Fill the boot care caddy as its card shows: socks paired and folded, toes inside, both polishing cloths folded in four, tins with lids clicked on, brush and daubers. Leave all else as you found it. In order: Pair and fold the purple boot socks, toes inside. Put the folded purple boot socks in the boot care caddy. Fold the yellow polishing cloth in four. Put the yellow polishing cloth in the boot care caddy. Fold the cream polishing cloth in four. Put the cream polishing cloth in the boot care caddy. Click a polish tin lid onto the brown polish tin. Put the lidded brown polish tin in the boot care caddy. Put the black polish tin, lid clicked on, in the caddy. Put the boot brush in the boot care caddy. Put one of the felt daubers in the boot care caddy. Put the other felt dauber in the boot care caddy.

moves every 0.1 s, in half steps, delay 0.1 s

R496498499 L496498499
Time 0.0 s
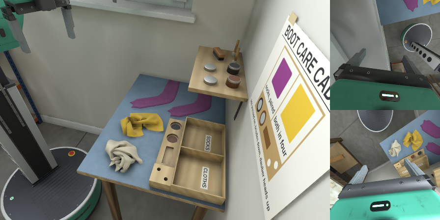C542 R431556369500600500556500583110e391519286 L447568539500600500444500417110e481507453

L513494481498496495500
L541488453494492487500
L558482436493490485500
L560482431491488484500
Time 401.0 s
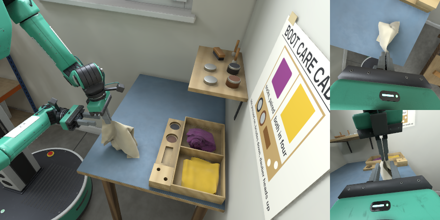C542 R442644390598491483483500401030e371629310 L453645388520598499493500400002e398635457

hold
hold
R509500499
R518500496500502500496
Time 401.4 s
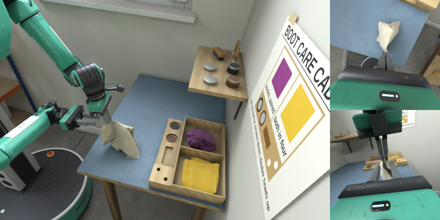C542 R442644390598491483483500401030e370629310 L453645388520598499493500400002e398635457

R523498496
R522498498500502500500
R522498498
R520498497
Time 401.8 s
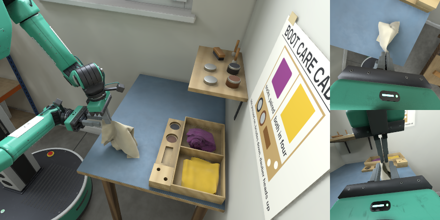C542 R447644389598491482482500402026e372629311 L453645388520598499493500400002e398635457

R511500498
R502500501500500500497
R497498501500500500497
R497498501500500500488
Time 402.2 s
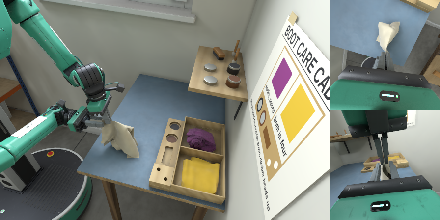C542 R450644389598491482482500402023e373628311 L453645388520598499493500400002e398635457

hold
R498498499500500500486
hold
hold
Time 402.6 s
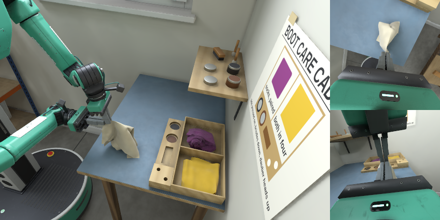C542 R450644389598492482482500402003e373628311 L453645388520598499493500400002e398635457

hold
L497498501498500499500
hold
hold
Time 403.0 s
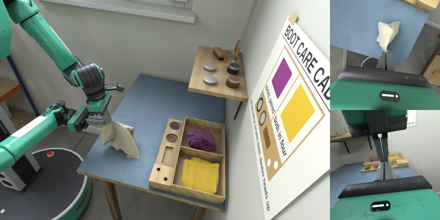C542 R450644389598492482482500402003e373628311 L453645388520598499493500400002e398635457

hold
hold
hold
L498498499500500500516
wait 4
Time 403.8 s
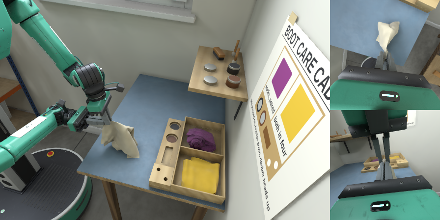C542 R450644389598491482482500402003e373628311 L453645388520598499493500400018e398635457

hold
L504486501500500500504e522488510
L514466503e560464529
L520460516499502497504e565458543
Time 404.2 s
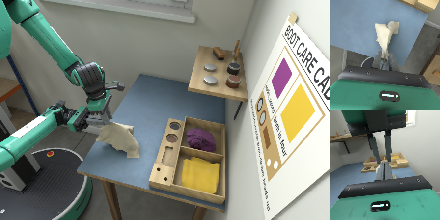C542 R450644388598492482482500402003e373628311 L453644388520598499493500400022e400634458

L519470541500504496500e536474552
L516480566498506493529e510490566
L517486585499506491500
L519494592499506487500
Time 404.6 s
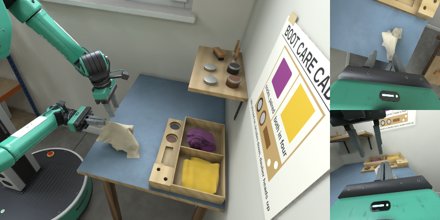C542 R450644389598492482482500402003e373628311 L458637398524597497489500401055e408629470

L518498584498506482500
L514506578496504477500
L510514576495504473500
L504522574496504471500
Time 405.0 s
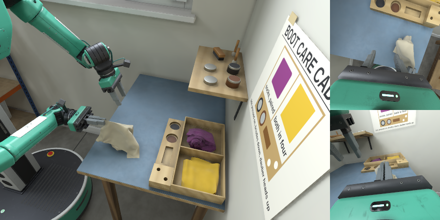C542 R450644389598492482482500402003e373628311 L462638417538592494485499401055e402628491

R496496500501500503500 L499528570497504469500
R496496500502500507500 L495530560497502469500
R496496500501502509500 L492530544495502468500
R496494499501502509500 L490528528495504468500
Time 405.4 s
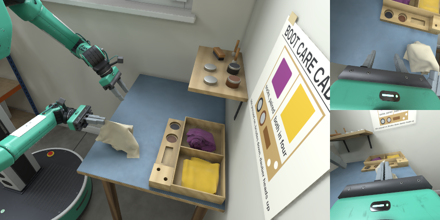C542 R450644389598495482482500402003e373628311 L462644432558581490483500401055e387627512

R496494499503500510500 L486528514494502470500
R496494499503500510500 L484528503494502470500
R496494500503500510500e508494496 L481530499494502470500
R496494500503500510500 L480532501494502470500e438506511
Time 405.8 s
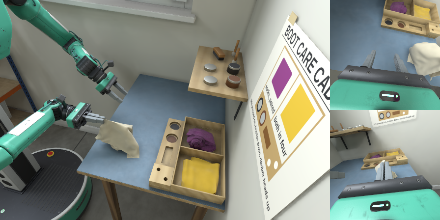C542 R449643389598503481481500402003e373628310 L460651434575565485481500402055e372626521

R496494500500500511500 L482532502494502470500e437510504
R496494500500500511500 L482532502495502468500e432514494
R496494499503500510500 L480532501495500468500e428518486
R496494499503500510500 L478530501494500470500e426520477
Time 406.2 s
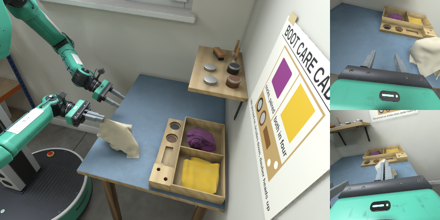C542 R449642390598511482482500402003e374627310 L456658435587545482480500402055e357629522

R496494500503500510500 L478528501494502470500
R496494500502500507500 L478524501495502468500
R496496500502502507500 L477522500495502468500
L473520492494502470500
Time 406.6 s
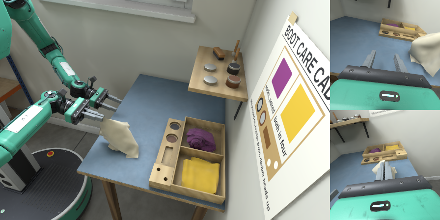C542 R448641390597518482482500402003e374627309 L452665435595523479479500402055e340633515

R498498499 L470516478495504474500
L462514454495506474500
L456512428493506474500
L454508412493506474500
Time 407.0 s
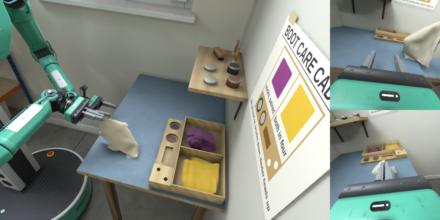C542 R448641390596519481481500402003e374627310 L445669428597503476476500403055e332636508

L458502406495508474500
L467498406496506482500
L474498414497502490500
L479498418
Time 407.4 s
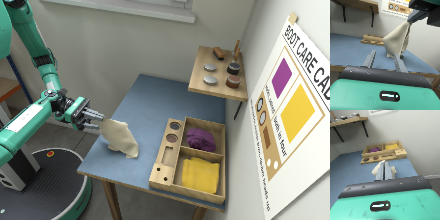C542 R448641390596519481481500402003e374627310 L437670408595486472472500404055e337641497

L482496416501502498500
L485496426e497514439
L487498444498500499500
L491498467
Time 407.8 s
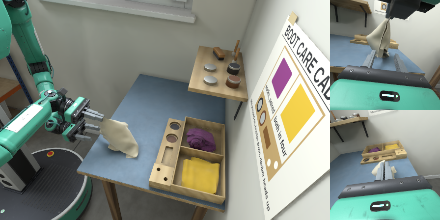C542 R448641390596519481481500402003e374627310 L433670391595485472471500404055e337645483

hold
hold
L499498502
hold
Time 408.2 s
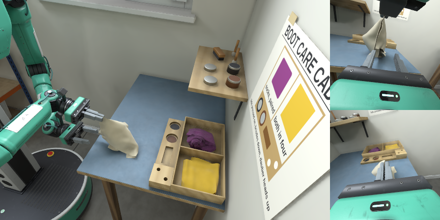C542 R448641390596519482481500402003e374627310 L433669388595485472472500404055e337646480

hold
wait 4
L497496507
L498492516502502501500
L501490522502504501500
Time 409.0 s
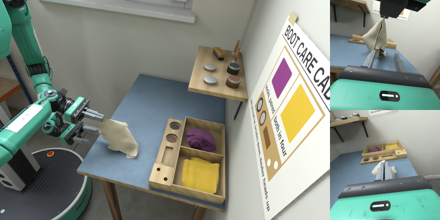C542 R448641390596519482481500402003e374627310 L433669389595485472471500404055e337646480

L502488524500504500500
L505488521501504503500
L508484514
L515486506501502503500
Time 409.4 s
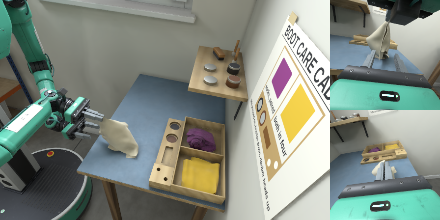C542 R448641390596519482481500402003e374627310 L434667394594486469469500405055e337645487

L523490500
L527492497
L524494494
L519496494
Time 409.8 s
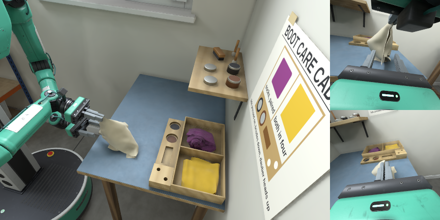C542 R448641390596519482481500402003e374627310 L438665394594488468468500405055e339645487

L512498496
L505498498
hold
L498498499
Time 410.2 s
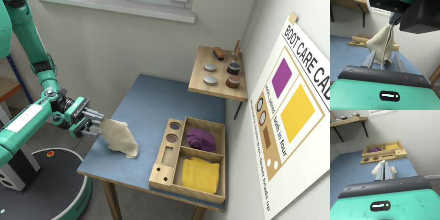C542 R448641390596519482481500402003e374627310 L442665393594488468468500405055e341645486

hold
L498498499500500500489
hold
L500498500
hold
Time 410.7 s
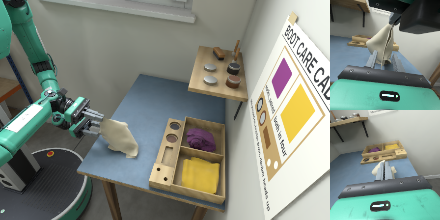C542 R448641390596519482481500402003e374627310 L442664393594488468468500405044e341645486

L500500500500500500488
hold
hold
L497498501500500500488
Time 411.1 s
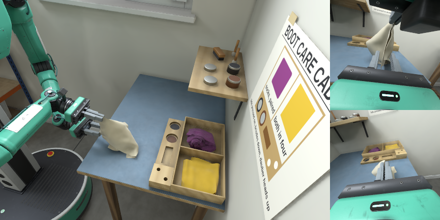C542 R448641390596519482481500402003e374627310 L442665393594488468468500405032e341645485

hold
L498498499
L498498499501500498490
hold
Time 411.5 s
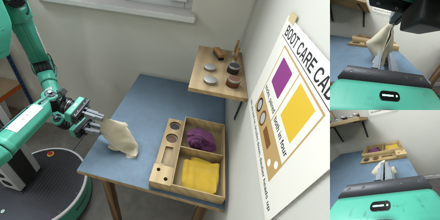C542 R448641390596519482481500402003e374627310 L442665393594488468468500405020e341645486

L498498499500500500500
hold
hold
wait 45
L497498501500500500495
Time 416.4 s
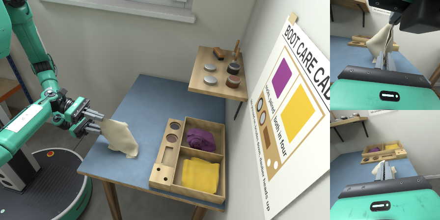C542 R448641390596519482481500402003e374627310 L442665393594488468468500405010e341645485

L497498501500500500495
hold
hold
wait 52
R496480494509502503500 L496480500510500502500e478500496
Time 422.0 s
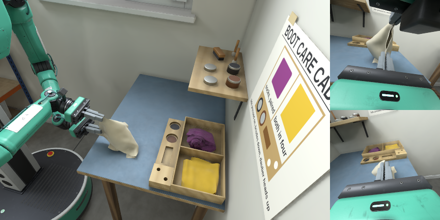C542 R448641390596519482481500402003e374627310 L442665393594488468468500405003e341645486

R493462489519506505500 L493460502520502503500e458498497
R492450482527510508500 L491446501526504503500e445494492
R491448479531512509500 L493442502531506503500e433492475
R492454480531512507500 L497448503533506504500e425492459
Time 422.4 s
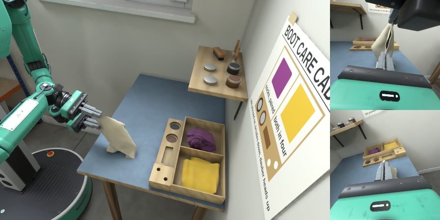C542 R447633387594527481476515404003e373627308 L441656394593496465466515407003e333645485

R494462481532514506500 L498454506533506502500e445494465
R497468480533512504500 L500456504532506501500e491498501
R498472482533512504500 L502458505532504501500e540502541
R497476484533512504500 L502462505533506502500e571504561
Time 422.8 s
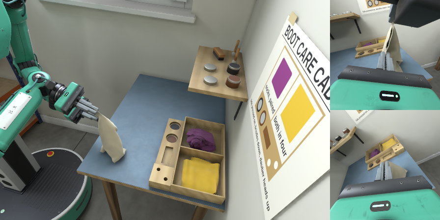C542 R446625383591537480467536413003e370629308 L441645395592507461461536415003e323643480

R497476484533512504500 L502466505535506502500
R498478482533512504500 L503466503535506504500
R496480482533512504500 L502464501533506504500
R496480482531510503500 L503464499533506504500
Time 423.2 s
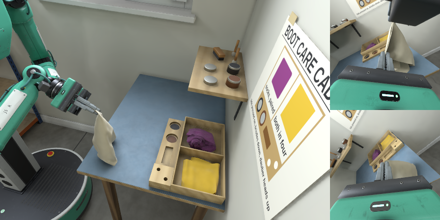C542 R446620379588545483458555428003e367631308 L442638396590519460457555429003e339644492

R498480482530510505500 L504464500532508506500
R498480482530510507500 L505462498530508507500
R498480482528510506500 L506460496530508507500
R499480480528510506500 L508460495529510509500
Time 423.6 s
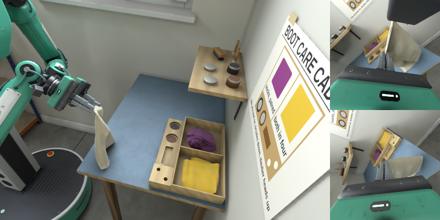C542 R446616375584552488450568446003e364633309 L443630395586533461450568447003e355643496

R501480479530510507500 L509460493529510509500
R503480480529510509500 L510462491529510509500
R503482480527512508500 L511462489526510510500
R503484480527512508500 L515464488526510510500
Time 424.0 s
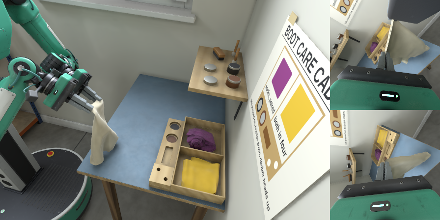C542 R446613372581559494443574463003e362634310 L445623394581545463443574464003e372642491

R505486481526512510500 L515466488528510510500
R505488481526512510500 L515468488528512510500
R506490483526512510500 L519470488526512512500
R508490484526514512500 L523474489525512514500
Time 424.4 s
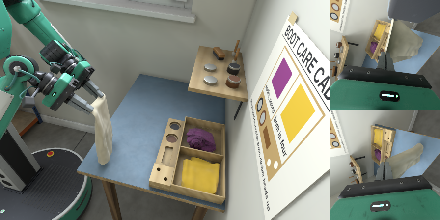C542 R448610367576565500435575484003e362636313 L449616391574558467435575486003e389638482

R513492483525514514500 L524476488525512514500
R514494484525514514500 L528478487525512514500
R516496485524514515500 L531478486524510515500
R514496486519510513500 L528484489520508514500
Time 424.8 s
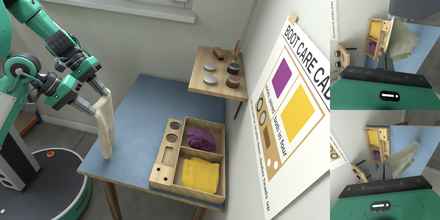C542 R452609364568573507427568508003e363636319 L455610388563573474426567509003e404631473

R511496489514508509500 L521488491514508509500
R504496495 L510492497507504505500
hold
hold
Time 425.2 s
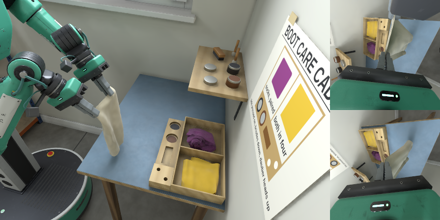C542 R454608362564576511423562517003e366636322 L459608386557579477423561518003e412626467

L499500502
hold
hold
hold
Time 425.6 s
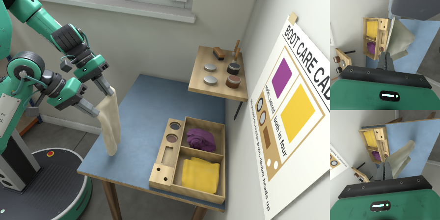C542 R454608362564576511423562517003e366636322 L459608386557579477423561518003e412626467

hold
hold
hold
hold
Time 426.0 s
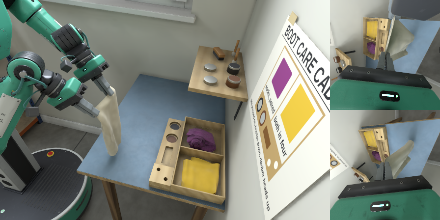C542 R454608362564576511423562517003e366636322 L459608386557579477423561518003e412626467

hold
hold
hold
hold
